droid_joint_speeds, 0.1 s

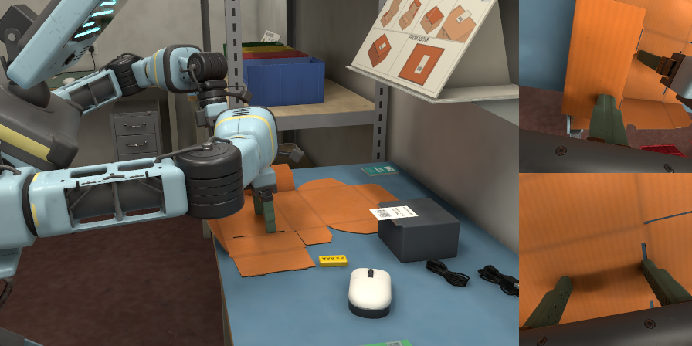R joints 127 9 -89 78 -94 89 -109, 580 -2 16, 10 0 -99, -4 -100 0, 89. L joints 141 43 -91 104 -72 81 -121, 525 145 116, 6 -27 -96, -5 -96 27, 0. Torso joints 267. Base. Camera 291 -1000 474, 26 91 -32, 96 -28 -3

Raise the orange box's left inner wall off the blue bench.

[-0.01, 0.01, 0.00, 0.00, 0.00, -0.01, -0.01, 0.19, 0.18, 0.15, 0.01, -0.12, -0.03, 0.51, -0.26, 1.00, 0.001, 0.000, 0.000, 0.00]
